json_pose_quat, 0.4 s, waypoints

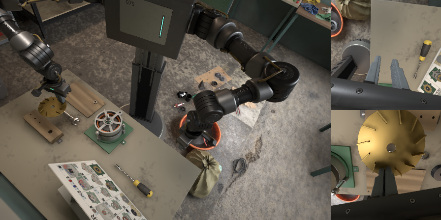R 411 -291 161, 0 0 -100, -7 -100 0, 1. L 478 319 234, 1 -1 -100, 88 -48 1, 22. Base. Camera 860 194 973, -58 0 -81, -25 95 18
{"right": {"position": [0.411, -0.291, 0.161], "rotation": [0.001, -0.999, 0.033, -0.002], "gripper": 0.001}, "left": {"position": [0.478, 0.319, 0.234], "rotation": [0.004, 0.859, 0.512, 0.001], "gripper": 0.022}, "base": [0.000, 0.000, 0.000]}

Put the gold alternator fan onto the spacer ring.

{"right": {"position": [0.381, -0.133, 0.206], "rotation": [-0.001, -1.000, -0.029, 0.001], "gripper": 0.000}, "left": {"position": [0.480, 0.320, 0.232]}}
